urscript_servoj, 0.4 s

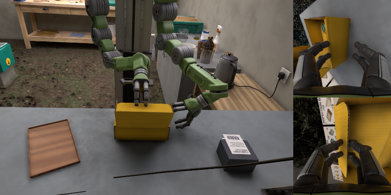R joints -39 13 27 73 -23 -62 -125, 676 127 215, 94 11 -31, -31 -3 -95, 0, tips 18 -3 145, 18 10 147, -18 10 147, -18 -4 144. L joints 31 19 51 16 92 -131 -63, 554 281 61, 10 -73 -68, -6 67 -74, 62, tips 18 38 147, 18 -39 146, -18 -39 147, -18 38 147. Torso joints 725. Base. Camera 1342 165 674, -84 -2 -54, -7 100 6
servoj([-0.6885, 0.2301, 0.4767, 1.2822, -0.4045, -1.0848, -2.1785]) # right
rq_move(255) # right
set_thumb([0.018, -0.003, 0.145]) # right
set_index([0.018, 0.010, 0.147]) # right
set_middle([-0.018, 0.010, 0.147]) # right
set_ring([-0.018, -0.004, 0.144]) # right
servoj([0.5341, 0.3237, 0.8937, 0.2823, 1.6059, -2.2862, -1.0934]) # left
rq_move(130) # left
set_thumb([0.018, 0.038, 0.147]) # left
set_index([0.018, -0.039, 0.146]) # left
set_middle([-0.018, -0.039, 0.147]) # left
set_ring([-0.018, 0.038, 0.147]) # left
set_torso([0.725])
set_base([0.000, 0.000, 0.0000])

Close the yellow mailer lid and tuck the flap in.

servoj([-0.6940, 0.2297, 0.5518, 1.2805, -0.2205, -1.3074, -2.1993]) # right
rq_move(253) # right
set_thumb([0.018, -0.005, 0.145]) # right
set_index([0.018, 0.012, 0.147]) # right
set_middle([-0.018, 0.012, 0.147]) # right
set_ring([-0.018, -0.005, 0.144]) # right
servoj([0.5234, 0.3189, 0.8737, 0.2978, 1.5623, -2.2667, -1.1014]) # left
rq_move(160) # left
set_thumb([0.018, 0.039, 0.147]) # left
set_index([0.018, -0.014, 0.142]) # left
set_middle([-0.018, -0.018, 0.144]) # left
set_torso([0.723])
set_base([0.000, 0.000, 0.0004])
